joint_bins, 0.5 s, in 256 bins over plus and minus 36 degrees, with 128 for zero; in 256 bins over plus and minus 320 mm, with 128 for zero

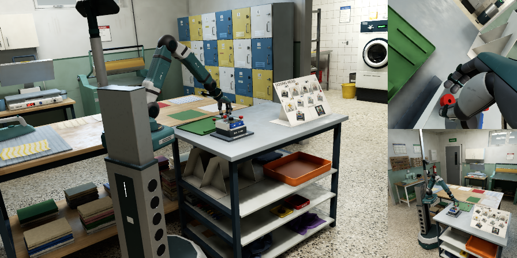R joints 16 21 119 3 0, 568 -129 115, 0 0 -100, 96 -27 0, 29, tips 9 20 125, 24 65 125, 6 65 125. Torso joints 641. Base. Camera -1036 -1170 624, 74 60 -29, 61 -79 -8

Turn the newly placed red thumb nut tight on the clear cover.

124 129 125 129 129 56 128 128 128 128 129 128 128 128 128 128 128 128 128
